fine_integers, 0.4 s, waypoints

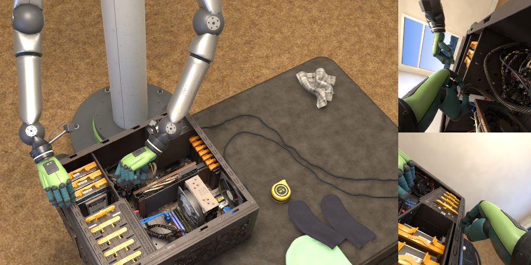R 704 -129 678, 37 24 -90, 78 44 44, 0, tips 11 46 121, 22 48 125, 3 54 126, -13 51 122, -27 53 110. L 633 39 631, 57 -10 -82, -23 94 -27, 6, tips 17 -32 107, 18 -61 109, 6 -44 64, -10 -41 57, -21 -41 52. Camera 1533 134 2211, -57 6 -82, 3 100 5
70373,-12877,67840,14380,24843,5996,0,1105,4595,12064,2234,4833,12505,349,5397,12631,-1251,5066,12154,-2718,5329,10951,63281,3940,63134,-4000,25147,-2579,560,1735,-3172,10680,1816,-6059,10891,643,-4405,6364,-961,-4093,5706,-2142,-4056,5179

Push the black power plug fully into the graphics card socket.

70370,-12850,67856,14379,24844,5994,0,1110,4510,12035,2227,4751,12409,392,5189,12493,-1250,5072,12153,-2711,5335,10950,63856,5494,62732,-5953,25792,237,0,1949,-5083,9601,2222,-4065,9555,643,-4505,6264,-1061,-4193,5606,-2103,-4062,5146
